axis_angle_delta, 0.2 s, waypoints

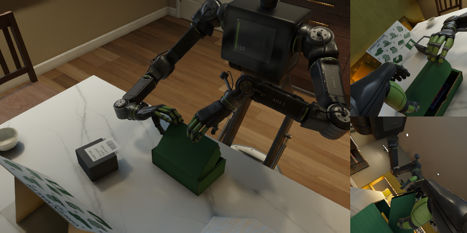R 481 -90 884, 6 90 -44, -35 43 83, 76, tips 15 4 125, 23 93 126, 2 96 126, -12 88 122, -27 88 110. L 486 44 938, 8 -11 -99, -86 49 -13, 70, tips 14 -5 125, 21 -89 126, 4 -89 125, -12 -90 122, -27 -92 108. Base. Camera 1212 498 1713, -61 -48 -64, -62 78 1

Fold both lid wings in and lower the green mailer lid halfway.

right position: 0.0 0.0 -0.1; rotation: 0.95 0.32 -0.04 0.1; gripper: 7.5; thumb: 0.0 -0.2 0.0; index: -0.2 -0.3 0.0; middle: 0.2 -0.4 0.0; ring: 0.0 0.0 0.0; little: -0.1 0.2 -0.1
left position: -0.2 -1.2 -0.4; rotation: 0.50 0.42 0.76 8.6; gripper: 7.0; thumb: 0.0 0.0 0.0; index: 0.0 0.0 0.0; middle: 0.0 0.0 0.1; ring: 0.0 0.0 0.0; little: 0.0 0.0 0.0
base: 0.0 0.0 0.0
